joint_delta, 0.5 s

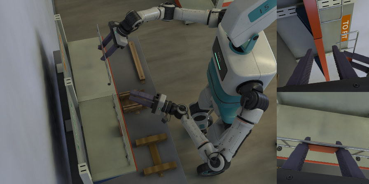R joints 81 25 -54 79 -129 88 32, 691 -157 1121, 61 9 -78, 15 -99 0, 60. L joints 35 39 -70 115 -51 -45 1, 557 44 1018, 91 -41 8, -9 -1 100, 46. Torso joints 391. Base. Camera 637 831 2341, -7 -52 -85, -99 10 2

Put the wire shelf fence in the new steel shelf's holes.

R501500500500500500500490 L497499500497495501504500 B500500500
